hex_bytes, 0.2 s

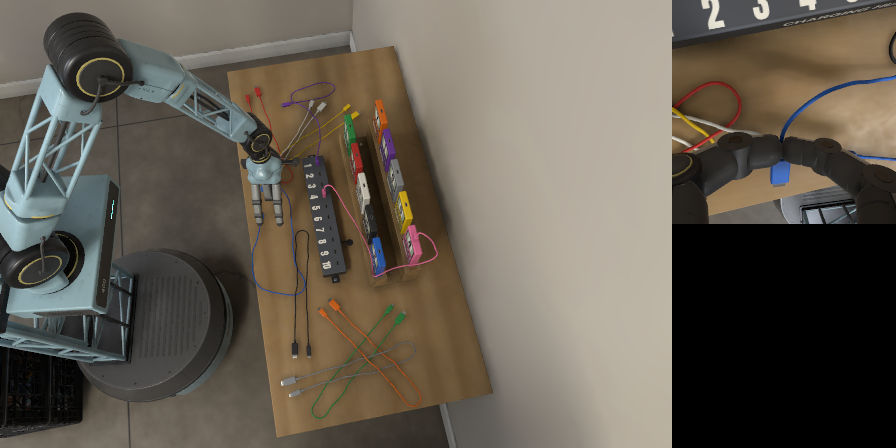R -190 1369 632, 10 99 -10, -6 -10 -99, 0, tips 0 -13 158, 30 119 162, 0 7 160, -30 118 162. Base. Camera 1420, 0 94 35, 100 0 0

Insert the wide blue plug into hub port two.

8497AF7A498C9E155BFFF800800800800800800800800800800800800800800800
